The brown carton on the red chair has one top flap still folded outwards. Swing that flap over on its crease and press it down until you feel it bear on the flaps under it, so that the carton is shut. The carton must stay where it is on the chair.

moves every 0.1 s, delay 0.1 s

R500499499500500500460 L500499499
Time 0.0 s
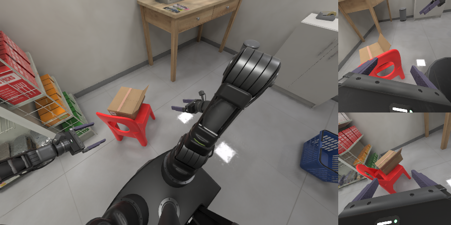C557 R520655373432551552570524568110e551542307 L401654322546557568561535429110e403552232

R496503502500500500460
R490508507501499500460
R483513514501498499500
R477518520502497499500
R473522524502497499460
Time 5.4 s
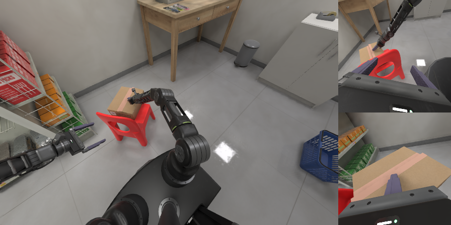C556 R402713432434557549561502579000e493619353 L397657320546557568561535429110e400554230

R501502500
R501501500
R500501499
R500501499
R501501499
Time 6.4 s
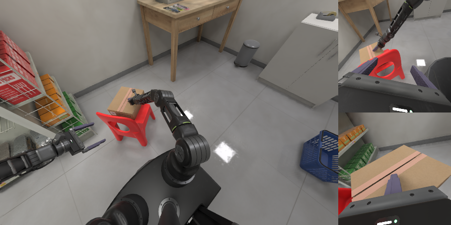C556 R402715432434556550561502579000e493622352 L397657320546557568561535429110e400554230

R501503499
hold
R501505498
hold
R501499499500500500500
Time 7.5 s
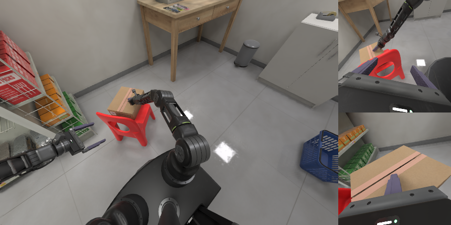C556 R402715432434556550561502579000e492622352 L397657320546557568561535429110e399554230

R504483496500500500540
R508474494500500500540
R514470490500500500540
R520467487500500500540
R525468484499500500540
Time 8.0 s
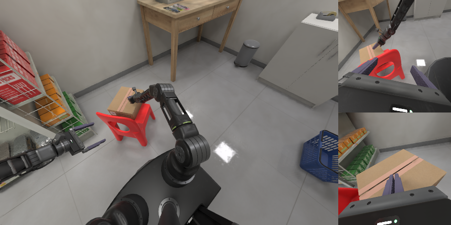C556 R407704429434556550561502579014e494602352 L397657320546557568561535429110e400554230

R528470482500500500540
R529471480500500500540
R527476481500499500540
R524480484500499500540
R519485487499500500540
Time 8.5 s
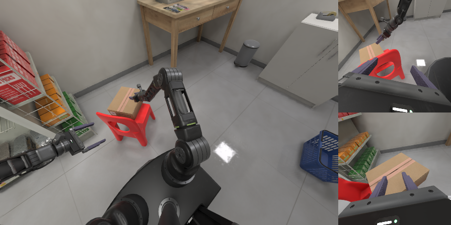C556 R422689419434556550561502579059e503581349 L397657320546557568561535429110e399555230

R514490490499500500540
R507495495500500500538
R502498498
hold
hold
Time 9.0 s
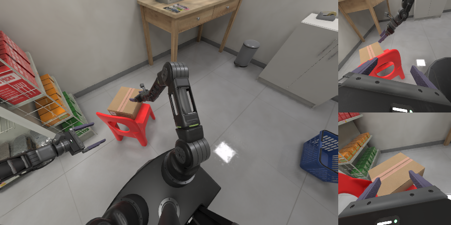C556 R427685416434556550562502579104e505577347 L397657320546557568561535429110e399555230

hold
hold
hold
hold
hold
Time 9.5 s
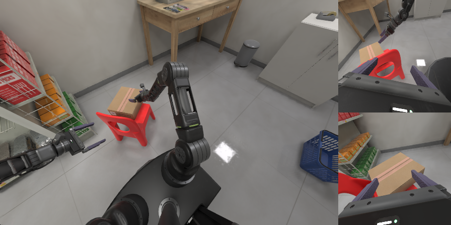C556 R427685416434556550562502579110e506577347 L397657320546557568561535429110e399555230

hold
hold
hold
hold
hold
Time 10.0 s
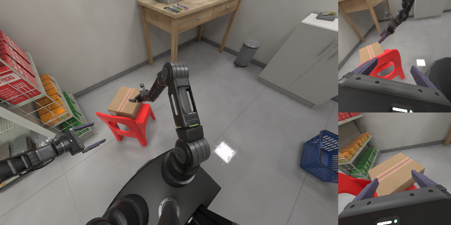C556 R427685416434556550562502579110e506577347 L397657320546557568561535429110e399555230

done
